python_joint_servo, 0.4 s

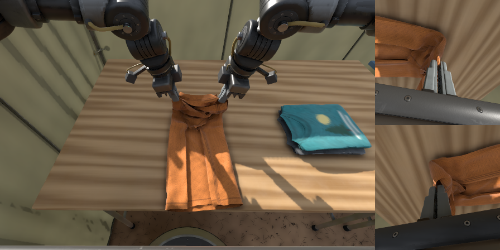R joints 108 24 -101 105 -69 7 83, 545 -112 898, 17 20 -96, -99 2 -17, 3. L joints 110 15 -105 100 -62 9 87, 550 41 898, 16 -25 -96, 99 1 16, 4. Torso joints 604. Base. Head 0 52. Camera 125 0 1292, 62 0 -79, 0 -100 0
right.servo_j([1.889, 0.426, -1.768, 1.838, -1.200, 0.123, 1.448])
right.gripper.move(0.003)
left.servo_j([1.919, 0.264, -1.834, 1.739, -1.079, 0.157, 1.515])
left.gripper.move(0.004)
torso.move(0.604)
base.move(0.000, 0.000, 0.000)
head.move(0.002, 0.908)

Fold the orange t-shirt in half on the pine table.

right.servo_j([1.904, 0.465, -1.732, 2.091, -1.221, 0.000, 1.649])
right.gripper.move(0.000)
left.servo_j([1.937, 0.292, -1.792, 1.985, -1.107, 0.012, 1.710])
left.gripper.move(0.000)
head.move(0.001, 0.906)
